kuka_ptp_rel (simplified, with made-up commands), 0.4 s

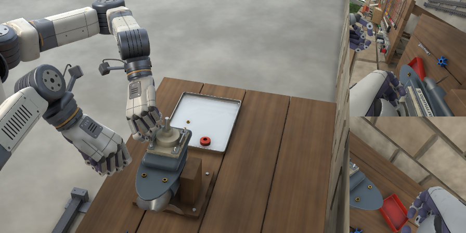R joints 117 39 -92 125 -100 91 -89, 462 -103 288, -1 0 -100, 99 -10 -1, 5, tips 17 33 106, 18 61 108, 6 44 74, -10 40 66, -21 39 60. L joints 82 53 -71 118 91 -58 -40, 508 102 219, 47 -5 -88, 10 100 0, 25, tips 16 -19 107, 16 -75 107, 7 -44 74, -10 -40 66, -21 -39 60. Torso joints 605. Base. Camera 767 -799 1012, -18 76 -62, 98 20 -3

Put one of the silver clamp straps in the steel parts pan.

R: GRIP(4.8)
L: PTP_REL {A1 0.68, A2 0.27, A3 -1.34, A4 0.11, A5 0.05, A6 0.92, A7 -0.04}
L: GRIP(20.7)
L: SET_thumb({thumb_x 0.6, thumb_y -4.6, thumb_z -0.8})
L: SET_index({index_x 1.0, index_y 5.0, index_z 0.1})
